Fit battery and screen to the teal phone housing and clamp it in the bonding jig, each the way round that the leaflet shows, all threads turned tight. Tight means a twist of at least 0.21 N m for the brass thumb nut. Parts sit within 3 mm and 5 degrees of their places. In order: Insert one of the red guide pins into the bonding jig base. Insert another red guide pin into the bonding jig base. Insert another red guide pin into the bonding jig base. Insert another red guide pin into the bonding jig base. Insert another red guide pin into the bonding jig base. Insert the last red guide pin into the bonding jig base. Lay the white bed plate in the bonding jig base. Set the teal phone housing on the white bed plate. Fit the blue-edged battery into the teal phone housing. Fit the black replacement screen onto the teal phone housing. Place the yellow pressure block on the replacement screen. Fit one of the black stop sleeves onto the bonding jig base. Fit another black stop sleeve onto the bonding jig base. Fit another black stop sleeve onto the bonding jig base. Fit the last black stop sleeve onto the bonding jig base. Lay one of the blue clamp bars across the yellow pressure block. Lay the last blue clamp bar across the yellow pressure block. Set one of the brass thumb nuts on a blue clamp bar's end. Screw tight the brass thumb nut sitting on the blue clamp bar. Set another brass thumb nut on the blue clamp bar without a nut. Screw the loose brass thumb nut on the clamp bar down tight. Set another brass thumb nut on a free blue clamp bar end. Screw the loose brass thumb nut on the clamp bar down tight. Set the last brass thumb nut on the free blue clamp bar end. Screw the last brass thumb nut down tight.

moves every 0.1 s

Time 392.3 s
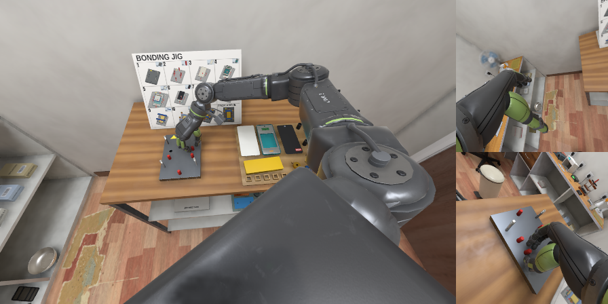C557 R465635346501600501418501443021t515529624i524565625m506565625r490541565l478540557e551567345 L369526253500600499559500419096t515512623i521394624m504394625r487393622l472396602e379531179 E463556

R518477495
R536482489
R548487486500499500500l501499501e546487490
R553492485l501499501e547487486
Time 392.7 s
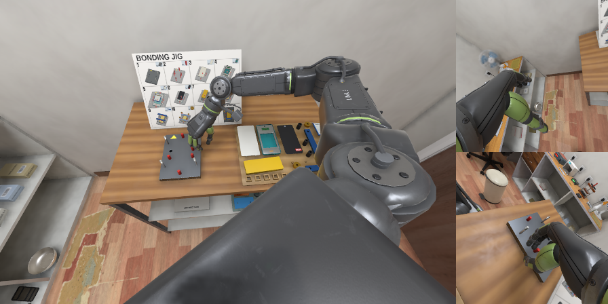C557 R480628342501600501418501443021t515529624i524565625m506565625r490540566l478539559e565562342 L369526253500600500559500419096t515512623i521394624m504394625r487393622l472396602e379531179 E463556

R554496485
R553497485499499500500
R553498484
R553498484
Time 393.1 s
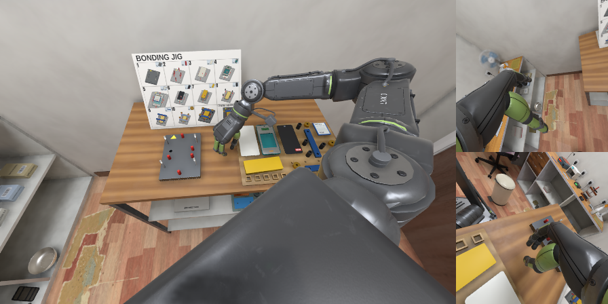C557 R503627335500600501419501442021t515529624i524565625m506565625r490540566l479539559e586558332 L369526253500600499559500419096t515512623i521394624m504394625r487393622l472396602e379531179 E463556

R553497484
R553497484500499499500
R553498484
R553498484499499500500
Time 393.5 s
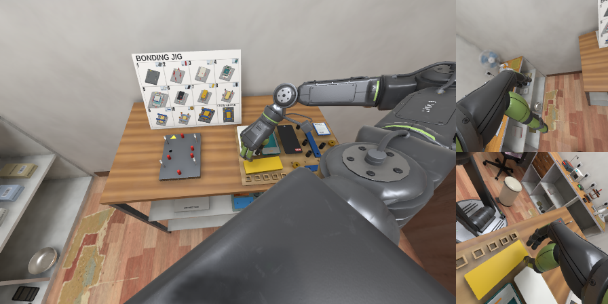C556 R526626328501600501419501441021t515529624i524565625m506565625r490540566l479539559e603552317 L369526253499600499559500419096t515512623i521394624m504394625r487393622l472396602e379531179 E463556

R553498484499499500500
R553498485e524487456
R551499485500499499500
R549501486
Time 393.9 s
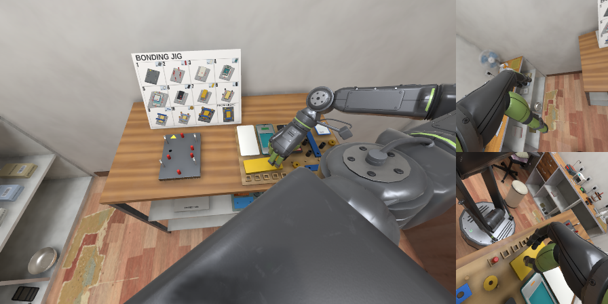C556 R548625322500600501420501440021t515529624i524565625m506565625r490540566l479539559e614544298 L369526253499600500559500419096t515512623i521394624m504394625r487393622l472396602e379531180 E463556

R543503487
R535506490
R523509494
R511512498
